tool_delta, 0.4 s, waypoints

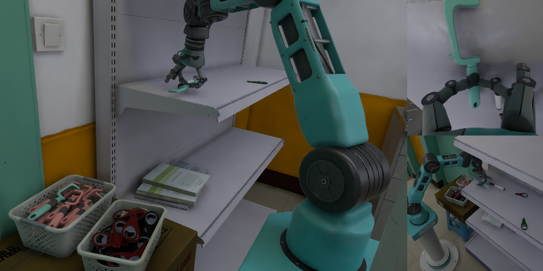R -30 183 964, -7 97 22, -87 -16 47, 14, tips 0 -18 107, 19 72 119, 0 11 110, -19 72 119. Camera 1299, 3 34 94, 100 -10 0

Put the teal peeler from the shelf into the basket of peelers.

R498502488500500500486t500503499i500496502m500493496r500496502
